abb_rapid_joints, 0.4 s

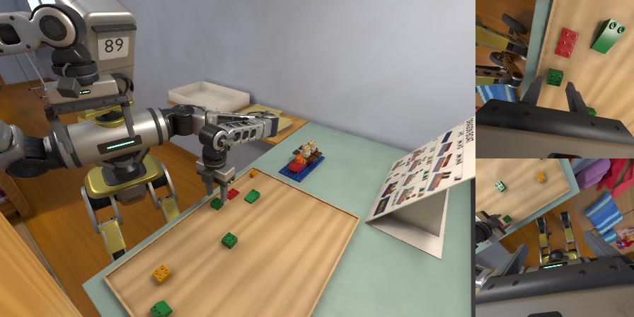R joints 158 20 -106 95 -27 97 -110, 271 -45 319, 0 0 -100, 0 -100 0, 110. L joints 81 60 -67 135 97 -104 6, 304 207 57, 0 1 -100, 94 35 0, 46. Torso joints 219. Base. Camera 793 -50 563, -69 47 -56, 56 83 1
T_ROB_R: MoveAbsJ [157.5,20.4,-105.6,95.5,-27.3,97.0,-110.2], vmax, fine, tool0;
T_ROB_R: g_MoveTo 110.0;
T_ROB_L: MoveAbsJ [80.6,59.9,-66.8,135.1,97.4,-104.3,5.9], vmax, fine, tool0;
T_ROB_L: g_MoveTo 45.9;
Set_torso [219.1];
Set_base [0.0,0.0,0.0];

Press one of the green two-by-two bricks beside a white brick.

T_ROB_L: MoveAbsJ [77.3,60.5,-68.7,135.9,93.1,-101.9,5.2], vmax, fine, tool0;
Set_base [-0.2,-0.1,0.0];
